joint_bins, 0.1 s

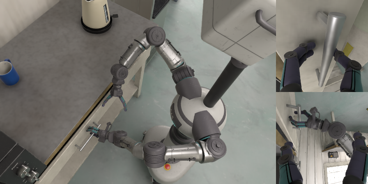R joints 145 39 31 106 -19 -35 -142, 371 -112 883, 25 60 -76, -92 39 1, 83, tips 0 -54 94, 8 53 95, -8 54 95. L joints 95 -4 42 68 -7 31 -46, 505 -71 744, 79 -50 -35, -25 25 -93, 25, tips 0 19 96, 8 -16 96, -8 -18 96. Torso joints 159. Camera 443 351 1856, -18 -46 -87, -97 23 7

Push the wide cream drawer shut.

128 128 128 128 128 128 128 255 128 128 128 128 128 128 128 128 128 122 120 127 108 130 118 128 98 128 128 128 128 128 128 128 128 128 128
